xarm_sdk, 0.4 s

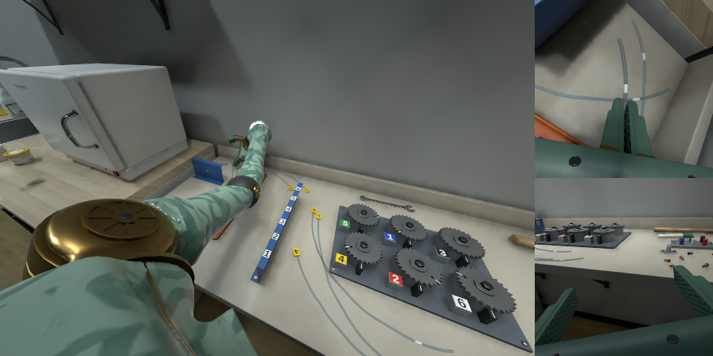R 375 -420 59, 71 70 -7, 70 -69 19, 110. L 472 704 31, -30 54 -79, 62 74 27, 3. Base. Head 52 36. Camera 157 69 451, 50 64 -59, 79 -62 0
right.set_servo_cartesian([375.1, -419.6, 59.4, 109.9, -78.2, 115.1])
right.set_gripper_position(850)
left.set_servo_cartesian([471.8, 704.3, 31.3, 160.7, -33.7, 151.0])
left.set_gripper_position(24)
base.move(0.0, 0.0, 0.0)
head.move(51.9, 36.0)

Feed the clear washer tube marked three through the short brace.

right.set_servo_cartesian([375.2, -419.8, 59.2, 109.9, -78.2, 115.1])
left.set_servo_cartesian([474.5, 685.7, 104.9, 158.4, -38.6, 150.4])
left.set_gripper_position(1)
base.move(0.0, -0.1, 0.0)
